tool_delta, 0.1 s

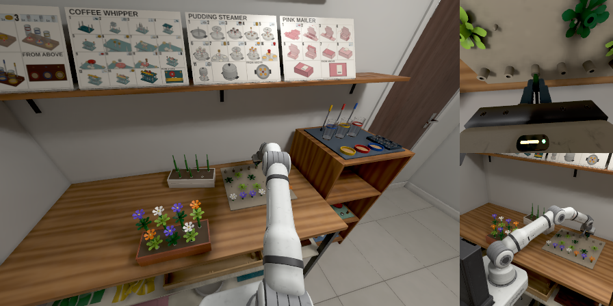R 202 705 903, -10 87 49, -98 1 -22, 10. Base. Camera 765, 0 56 83, 100 0 0

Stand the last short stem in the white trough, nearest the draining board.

R488501478500500500490 B500500500
